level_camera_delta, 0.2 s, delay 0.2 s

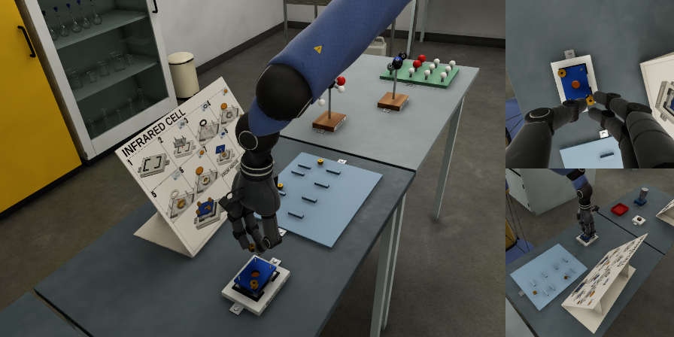R -55 603 602, -11 99 -1, -62 -7 78, 5, tips 0 -16 176, 15 15 179, -15 8 176. Camera 684, -6 57 82, 100 10 0

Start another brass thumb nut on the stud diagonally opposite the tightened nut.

R500513498501492487495t500504498i500495498m500500500
